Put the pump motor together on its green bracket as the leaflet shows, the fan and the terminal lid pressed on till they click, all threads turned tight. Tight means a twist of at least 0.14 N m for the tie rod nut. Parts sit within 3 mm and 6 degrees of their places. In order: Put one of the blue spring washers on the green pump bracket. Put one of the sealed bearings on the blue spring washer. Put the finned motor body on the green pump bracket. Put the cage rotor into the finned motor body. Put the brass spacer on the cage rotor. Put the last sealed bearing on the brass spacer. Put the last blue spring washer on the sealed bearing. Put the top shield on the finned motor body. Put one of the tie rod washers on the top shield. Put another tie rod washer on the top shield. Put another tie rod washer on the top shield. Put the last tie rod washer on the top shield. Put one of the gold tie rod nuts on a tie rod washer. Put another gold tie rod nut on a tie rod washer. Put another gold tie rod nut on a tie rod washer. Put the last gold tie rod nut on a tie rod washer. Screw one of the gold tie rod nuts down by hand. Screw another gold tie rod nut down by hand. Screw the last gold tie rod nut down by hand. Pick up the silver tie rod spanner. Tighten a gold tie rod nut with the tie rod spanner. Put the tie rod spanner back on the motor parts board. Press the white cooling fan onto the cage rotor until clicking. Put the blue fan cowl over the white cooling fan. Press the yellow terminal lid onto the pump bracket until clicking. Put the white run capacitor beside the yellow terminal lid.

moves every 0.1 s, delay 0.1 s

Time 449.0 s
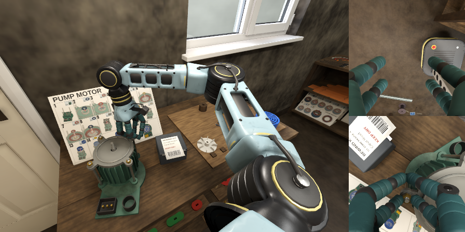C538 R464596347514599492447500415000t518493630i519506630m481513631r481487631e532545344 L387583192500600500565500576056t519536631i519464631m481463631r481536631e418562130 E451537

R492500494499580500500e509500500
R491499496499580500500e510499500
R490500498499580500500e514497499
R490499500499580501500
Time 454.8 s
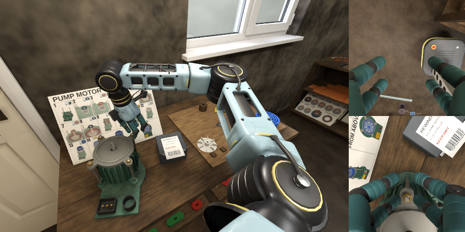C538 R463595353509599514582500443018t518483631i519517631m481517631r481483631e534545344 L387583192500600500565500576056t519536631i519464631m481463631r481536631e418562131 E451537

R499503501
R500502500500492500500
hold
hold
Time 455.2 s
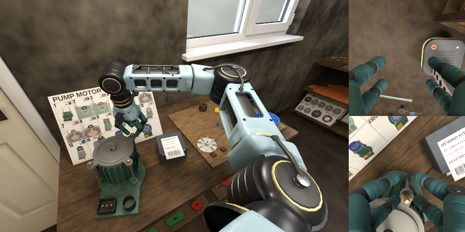C538 R462596354504598517598500478018t518483631i519517631m481517631r481483631e536546344 L387583192500600500565500576056t519536631i519464631m481463631r481536631e418562131 E451537

hold
Rt500505500i500495500m500495500r500504500
hold
Rt500505500i500495500m500495500r500504500
Rt500505500i500495500m500499500r500504500
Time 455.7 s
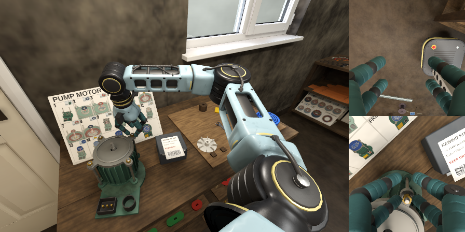C538 R462596354504598517598500478012t518487631i519514631m481515631r481485631e536546344 L387583192500600500565500576056t519536631i519464631m481463631r481536631e418562131 E451537

Rt500505500i500495500r500499500
Rt500505500i500495500m500500499r500499500
Rt500505500i500495500
Rt500501499i500498499m500496498r500503499
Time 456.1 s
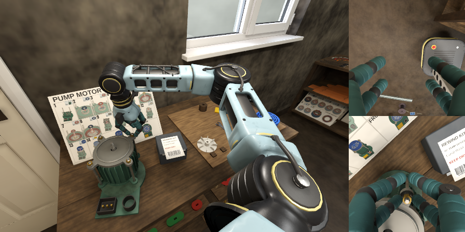C538 R462596354504598517598500478000t518492631i519509631m481515632r481485631e536546344 L387583192500600500565500576056t519536631i519464631m481463631r481536631e418562131 E451537

R501500500500504500500t500504497i500493496m500489496r500510496
R504500498500524500500t500504497i500492496r500510497
R506500496500548500500t500503498i500494497m500491497r500507497
R508500494500566500500t500501500i500497499m500495499r500504499e488498500
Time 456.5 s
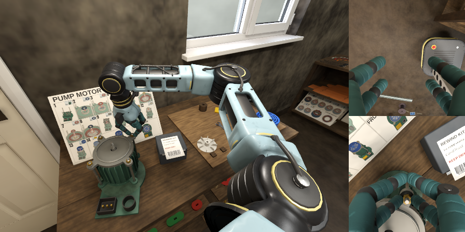C538 R462596354505598517596500472000t518494630i519506630m481513631r481487630e536546344 L387583192500600500565500576056t519536631i519464631m481463631r481536631e418562131 E451537

R508500493500575500500e489498500
R507500491500578500500e490498500
R505500490500579500500t500502499i500497499m500495498e492500500
R503500490500580500500e494500500
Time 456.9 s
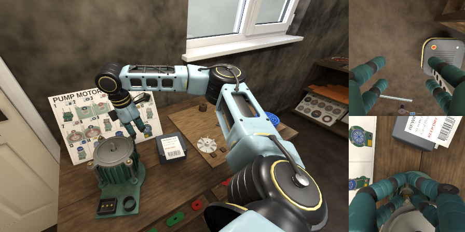C538 R464597352513599510560500420000t518493631i519507630m481513631r481487631e533546344 L387584192500600500565500576056t519536631i519464631m481463631r481536631e418562131 E451537

R501500489500580499500e496501500
R499499490500580499500
R496499490500580500500e503500500
R494499492500580500500e507500500
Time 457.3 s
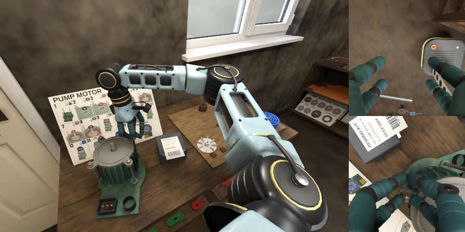C538 R464597348516599495466500406000t518493630i519507631m481512631r481487631e532546344 L387584192500600500565500576056t519536631i519464631m481463631r481536631e418562130 E451537

R493500493500580500500e509500500
R492500495499580500500e511500500
R491500497499579501500e513501500
R491500500499579501500e513501500
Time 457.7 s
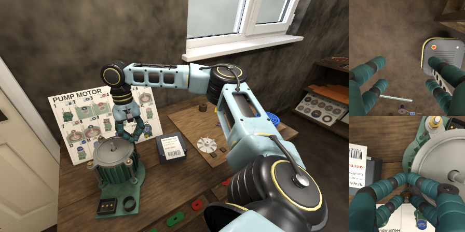C538 R462597346506599485406501466000t518493630i519507631m481512631r481487631e534546344 L387583192500600500565500576056t519536631i519464631m481463631r481536631e418562130 E451537

R491499502500580501500e515498499
R491499504500580501500
R492499505500580501500
R494500507499580501500
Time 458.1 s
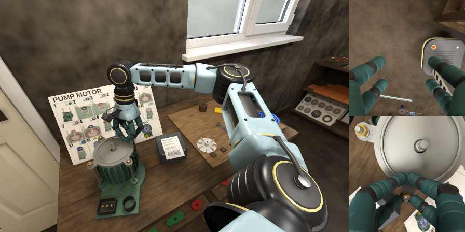C538 R458597346492599486414500550000t518493630i519507631m481512631r481487631e539546343 L387583192500600500565500576056t519536631i519464631m481463631r481536631e418562130 E451537

R496500508499580501500e507497499
R498500510500580501500e507493498
R500499510500579501500
R502499510501579501500
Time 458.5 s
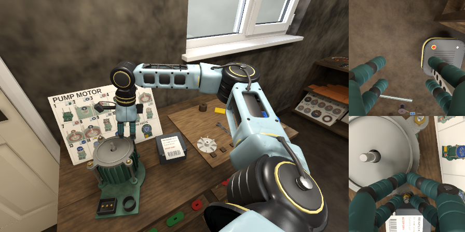C538 R456597349484599495473500596000t518493630i519507631m481512631r481487631e541545343 L387583192500600500565500576056t519536631i519464631m481463631r481536631e418562130 E451537

R504499509501580501500
R507500508501580501500e494492499
R508500507500576501500
R507500504500556500500
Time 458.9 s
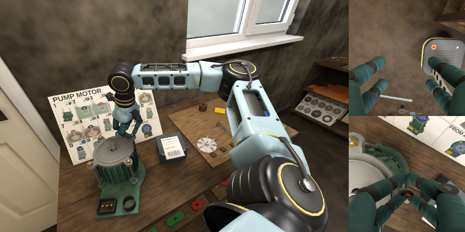C538 R457596353487599511565500576000t518493630i519507631m481512631r481487631e541543343 L387583192500600500565500576056t519536631i519464631m481463631r481536631e418562131 E451537

R504500502
hold
R501500500501505500500
hold
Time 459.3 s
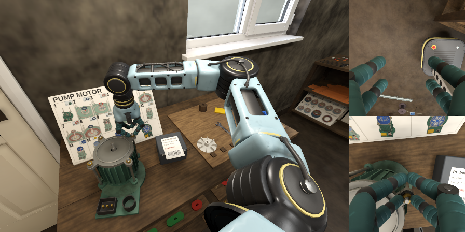C538 R459596354494599516593500538000t518493630i519507631m481513631r481487631e539541343 L387583192500600500565500576056t519536631i519464631m481463631r481536631e418562131 E451537

hold
hold
hold
Rt500499500i500500499m500497499r500502499
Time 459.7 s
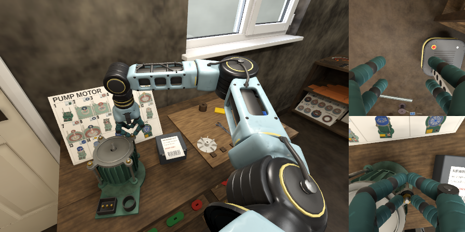C538 R459596354494598517593500536000t518493630i519507631m481513631r481487631e539541343 L387583192500600500565500576056t519536631i519464631m481463631r481536631e418562131 E451537

Rt500494501i500506500m500501500r500498500
Rt500490500i500510500m500504500r500496500
R501499500i500509501
Rt500495500m500504500r500497500
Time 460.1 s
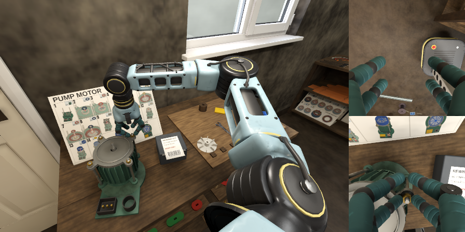C538 R459596354494598517593500536007t518488631i519511630m481514631r481486631e539541343 L387583192500600500565500576056t519536631i519464631m481463631r481536631e418562131 E451537

R501499499500496500500m500502500
R499497498500479500500
R496496497500458500500
R495496495500443500500
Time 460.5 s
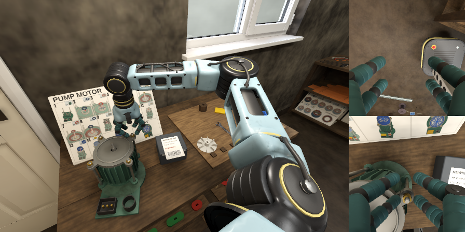C538 R459596354493598516591500542017t518483631i519517631m481517631r481483631e539541343 L387583192500600500565500576056t519536631i519464631m481463631r481536631e418562131 E451537

R495498493500435500500e507503500
R496499492500432500500
R497499491500431500500
R499499491499431500500
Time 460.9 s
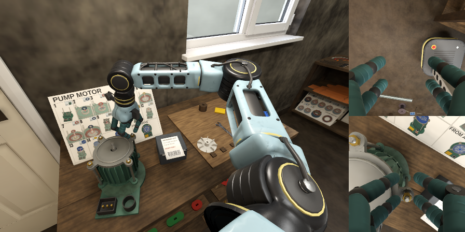C538 R457595352486599510555499584018t518483631i519517631m481517631r481483631e541543343 L387583192500600500565500576056t519536631i519464631m481463631r481536631e418562131 E451537

R501500491499431501500
R503500491499431501500e497504501
R504500492500434501500e495502501
R504501494500452500500
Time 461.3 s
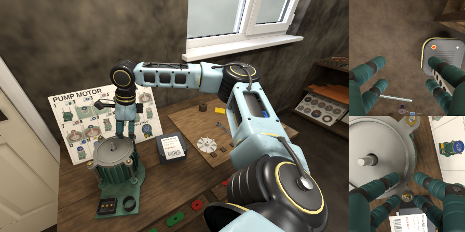C538 R456595349484599495473500596018t518483631i519517631m481517631r481483631e542545343 L387583192500600500565500576056t519536631i519464631m481463631r481536631e418562131 E451537

R503503496500472500500
hold
R501502499
hold
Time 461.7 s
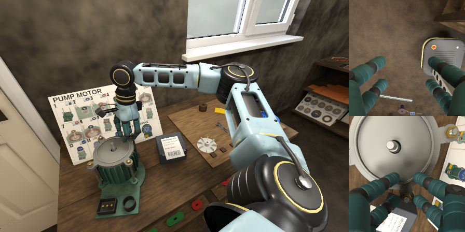C538 R457596347487599489437500577018t518483631i519517631m481517631r481483631e541545343 L387584192500600500565500576056t519536631i519464631m481463631r481536631e418562130 E451537

hold
hold
Rt500504500i500495500m500496500r500504500
hold
Rt500505500i500495500m500496500r500504500
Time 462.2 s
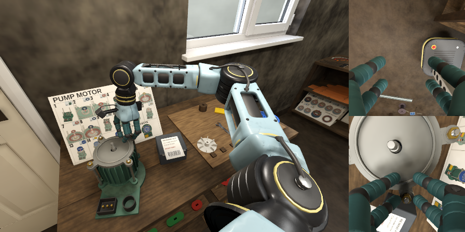C538 R457597347487599489435500576014t518485631i519515631m481516631r481484631e540546343 L387584192500600500565500576056t519536631i519464631m481463631r481536631e418562130 E451537

Rt500505500i500495500m500496500r500502500
Rt500504500i500495500m500496500r500499500
Rt500505500i500495500m500501500
Rt500505500i500495500m500501500
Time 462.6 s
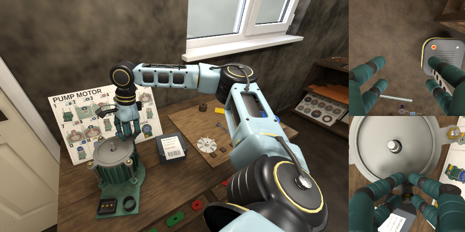C538 R457597347487599489435500576002t518491631i519509631m481513631r481485631e540546343 L387584192500600500565500576056t519536631i519464631m481463631r481536631e418562130 E451537

Rt500505500i500496500
Rt500502498i500495497m500494498r500506498
Rt500503498i500494497m500492498r500507498
R500500501500511500500i500494497m500492498r500507498
R499500503500531500500
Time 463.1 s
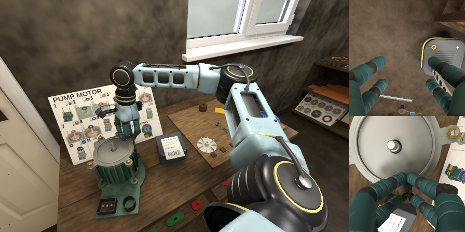C538 R457597347487599489435500576000t518493631i519506631m481513631r481486631e540546343 L387584192500600500565500576056t519536631i519464631m481463631r481536631e418562130 E451537

R498500505500550500500
R498500507500562501500e504497499
R500500508500567501500e502495499
R502500509500569501500e500494499
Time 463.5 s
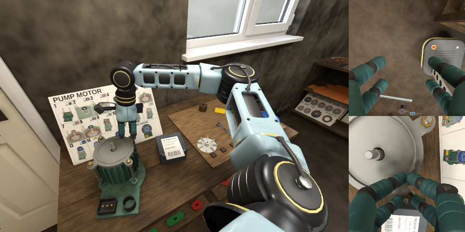C538 R456597349484599496473500596000t518493631i519506631m481512631r481487630e541545343 L387584192500600500565500576056t519536631i519464631m481463631r481536631e418562130 E451537

R503500508500569501500t500502499e498494499
R505500508500570501500i500495498r500504499e496494499
R506500507500570500500e493493499
R507501506500570500500e491492499
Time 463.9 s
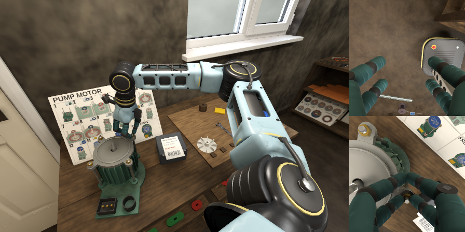C538 R456597352484599506538500593000t518493631i519506631m481512631r481488630e541543343 L387584192500600500565500576056t519536631i519464631m481463631r481536631e418562131 E451537

R507501504501558500500e491493499
R505501502501538500500e494497500
Ri500496498
hold
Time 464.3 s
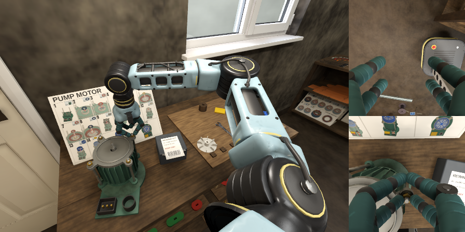C538 R459596354493598516591500542000t518493631i519506631m481512631r481488630e539541343 L387583192500600500565500576056t519536631i519464631m481463631r481536631e418562131 E451537

hold
Rt500502499
hold
Rt500501499i500497498m500495498r500503499
Rt500496500i500504500m500499499r500499500
Rt500491501i500510501m500504500r500496501
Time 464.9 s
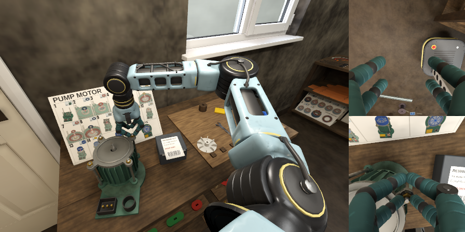C538 R459596354494598516593500536000t518493630i519506631m481512631r481488630e539541343 L387584192500600500565500576056t519536631i519464631m481463631r481536631e418562131 E451537

Rt500490501i500512501m500505500r500495501
Ri500509500m500505500r500495501
Ri500504500m500503500r500497500
Rm500501500
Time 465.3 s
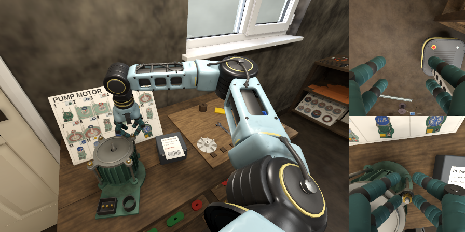C538 R459597354494598516593500536017t518483631i519516631m481516631r481485631e539541343 L387584192500600500565500576056t519536631i519464631m481463631r481536631e418562131 E451537

Rr500498500
Rt500501500
Rr500498501
R501498500r500499501
R501497500
hold
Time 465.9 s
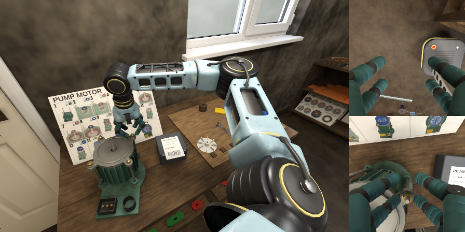C538 R459597354494598516593500536019t518483631i519518631m481518631r481482631e539541343 L387584192500600500565500576056t519536631i519464631m481463631r481536631e418562131 E451537

Rr500501500
hold
hold
R501488499500497500500
R500478498500492500500
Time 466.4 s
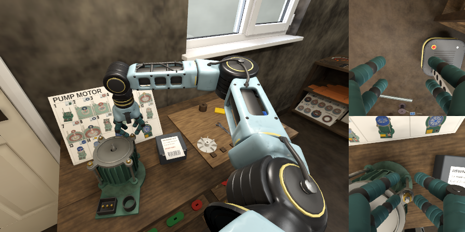C538 R459596354494598516593500536019t518483631i519518631m481518631r481483631e539541343 L387584192500600500565500576056t519536631i519464631m481463631r481536631e418562130 E451537

R498475496500479500500
R496479493500464500500
R495486491500450500500
R494492489500440500500e504502500
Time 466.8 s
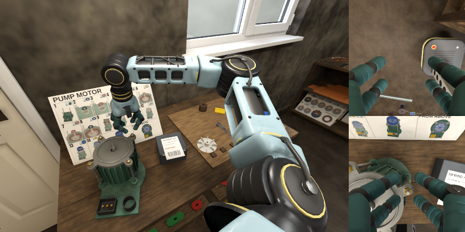C538 R458590353492598515588500548019t518483631i519518631m481518631r481483631e540540342 L387584192500600500565500576056t519536631i519464631m481463631r481536631e418562130 E451537

R493495489500435500500e502502500
R492496489500433501500e500501500
R492497489500432501500
R492497489500431500500
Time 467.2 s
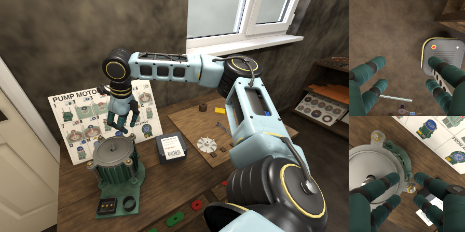C538 R456587350485599508541499591019t518483631i519518631m481518631r481483631e540540342 L387583192500600500565500576056t519536631i519464631m481463631r481536631e418562131 E451537

R491498489500431500500
R491498488500431500500
R491498488499432500500e477502501
R491498488499431500500e474501500
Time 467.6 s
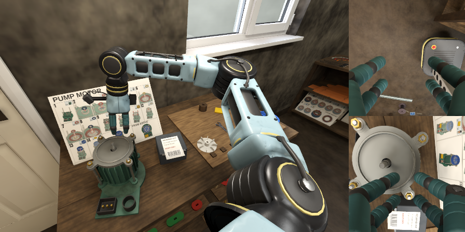C538 R452586346485599494459500591019t518483631i519518631m481518631r481483631e537542343 L387583192500600500565500576056t519536631i519464631m481463631r481536631e418562131 E451537

R491498488499431500500e472500499
R491498487500431501500e470500498
R491499487500432501500e469501497
R490499487500432501500e469499495
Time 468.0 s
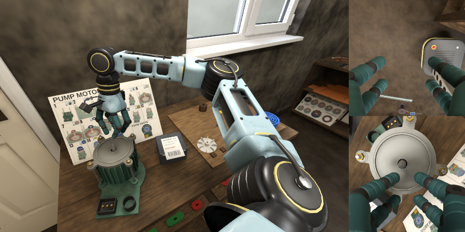C538 R450586342494599484408500538019t518483631i519518631m481518631r481483631e529542343 L387584192500600500565500576056t519536631i519464631m481463631r481536631e418562130 E451537

R491499487500432500500e468499494
R491499487500431500500e468499493
R491500487500431500500e470498492
R491500487500431500500
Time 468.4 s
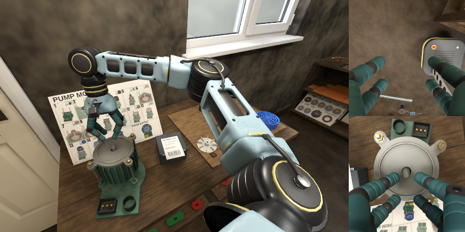C538 R447586338506599484406500465019t518483631i519518631m481518631r481483631e519542341 L387583192500600500565500576056t519536631i519464631m481463631r481536631e418562131 E451537

R491500486500431500500
R491499486500431500500
R492500486500432500500
R492501486500432500500e483497493
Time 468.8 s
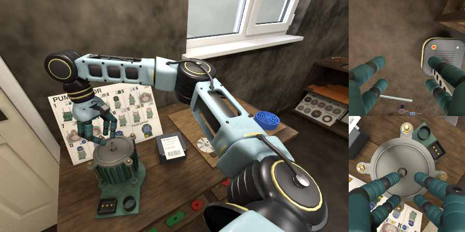C538 R444586334515599493457500410019t518483631i519518631m481518631r481483631e511542339 L388583192500600500565500576056t519536631i519464631m481463631r481536631e418562131 E451537

R492502487500432500500
R492503487500431500500
R493505487500431500500
R493506486500431500500e497501499
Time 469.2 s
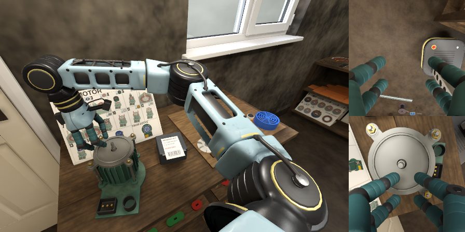C538 R441586330517599505530500404019t518483631i519518631m481518631r481483631e507541337 L388583192500600500565500576056t519536631i519464631m481463631r481536631e418562131 E451537

R493507487500432500500e500501500
R493509487500432500500e501502501
R494511488500436500500e504505503
R495513489500443500500e505507504
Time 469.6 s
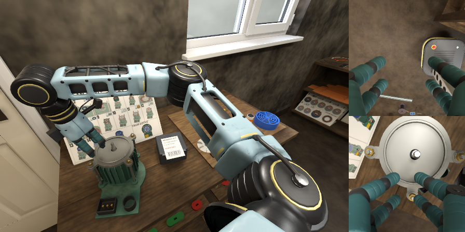C538 R438588326510598514582500443019t518483631i519518631m481518631r481483631e507542337 L388583192500600500565500576056t519536631i519464631m481463631r481536631e418562131 E451537

R497510493500460501500
R499506496500477501500
hold
hold
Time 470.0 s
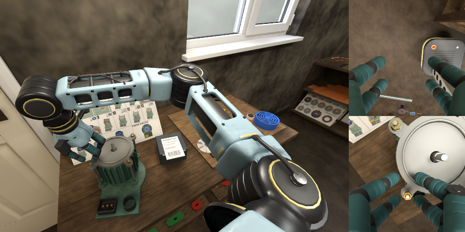C538 R436592323500598518600500499019t518483631i519518631m481518631r481483631e508544338 L387584192500600500565500576056t519536631i519464631m481463631r481536631e418562131 E451537

hold
hold
R501507500500495500500
R500513500500491500500
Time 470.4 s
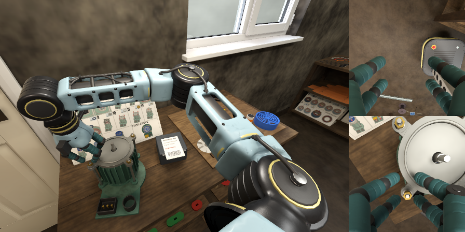C538 R436593323499598518600500503019t518483631i519518631m481518631r481483631e508544338 L387584192500600500565500576056t519536631i519464631m481463631r481536631e418562131 E451537

R501513500500491500500
R501508500
hold
hold
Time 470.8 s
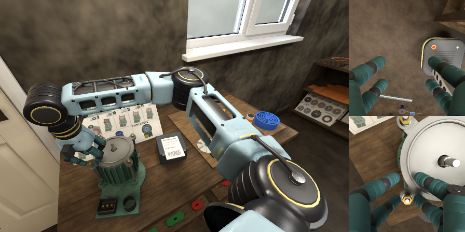C538 R435596323498598517599500511019t518483631i519518631m481518631r481483631e509546338 L387584192500600500565500576056t519536631i519464631m481463631r481536631e418562130 E451537

hold
Rt500505500i500495500m500495500r500506500
hold
Rt500506500i500495500m500495500r500506500
Rt500506500i500494500m500500499r500501500
